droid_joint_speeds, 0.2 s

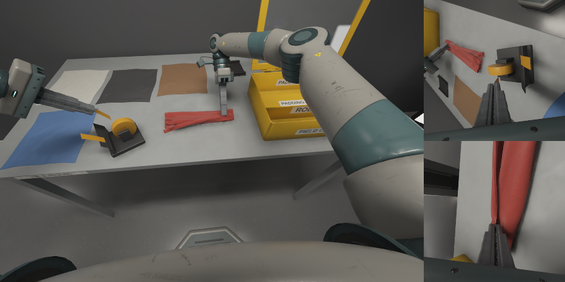R joints 91 8 -116 46 -48 106 -55, 621 -105 884, -64 0 -77, 77 -1 -64, 2. L joints 110 80 -105 119 -69 57 -117, 539 338 1021, 31 -54 -78, -38 68 -62, 1. Torso joints 665. Base. Head -6 54. Camera 128 -5 1380, 58 -6 -82, -10 -100 0

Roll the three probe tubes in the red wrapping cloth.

[0.00, 0.00, 0.00, -0.01, 0.00, 0.00, 0.00, 1.00, 0.05, -0.06, 0.03, 0.30, -0.51, -0.23, 0.92, 1.00, 0.000, 0.000, 0.000, 0.00, 0.00, 0.00]
